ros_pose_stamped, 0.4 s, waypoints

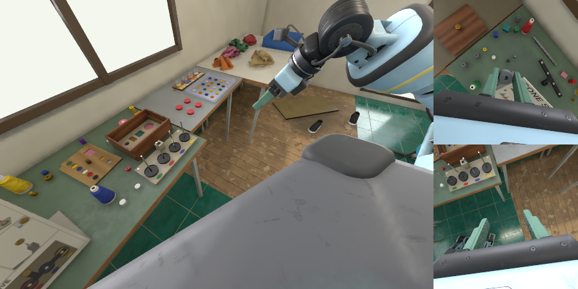R 411 -352 1121, 46 19 -87, 41 -91 2, 67. L 266 735 1125, 21 45 -87, 91 -41 1, 28. Base. Head -30 50. Camera 151 -39 1366, 56 -32 -77, -50 -87 0
right_pose: {position: {x: 0.4114, y: -0.3521, z: 1.1209}, orientation: {x: -0.945, y: -0.205, z: -0.250, w: 0.045}}
right_gripper: {position: 0.0675}
left_pose: {position: {x: 0.2661, y: 0.7345, z: 1.1249}, orientation: {x: -0.809, y: -0.528, z: -0.220, w: 0.137}}
left_gripper: {position: 0.0278}
base: {forward: 0.0000, left: 0.0000, turn_left: 0.000}
head: {pan: -0.525, tilt: 0.873}

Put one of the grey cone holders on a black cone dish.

right_pose: {position: {x: 0.4114, y: -0.3520, z: 1.1211}, orientation: {x: -0.945, y: -0.205, z: -0.251, w: 0.045}}
left_pose: {position: {x: 0.3563, y: 0.6149, z: 1.1265}, orientation: {x: -0.843, y: -0.472, z: -0.228, w: 0.123}}
left_gripper: {position: 0.0000}
base: {forward: 0.0000, left: 0.0001, turn_left: 0.000}
